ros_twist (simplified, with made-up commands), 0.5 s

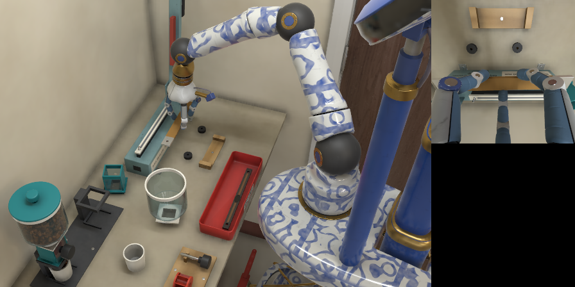R 572 -58 911, 8 2 -100, 32 95 5, 46, tips 0 -35 147, 31 17 147, -20 11 152. Base. Camera -165 931 2022, 37 -60 -71, -85 -52 -1

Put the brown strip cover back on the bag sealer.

twist: {linear: {x: 0.129, y: 0.072, z: 0.028}, angular: {x: 0.00, y: 0.00, z: 0.00}}
gripper: {position: 0.031}
thumb: {thumb_x: 0.000, thumb_y: 0.000, thumb_z: 0.000}
index: {index_x: 0.000, index_y: 0.000, index_z: 0.000}
middle: {middle_x: 0.000, middle_y: 0.000, middle_z: 0.000}
cmd_vel: {linear: {x: 0.000, y: 0.000}, angular: {z: 0.000}}
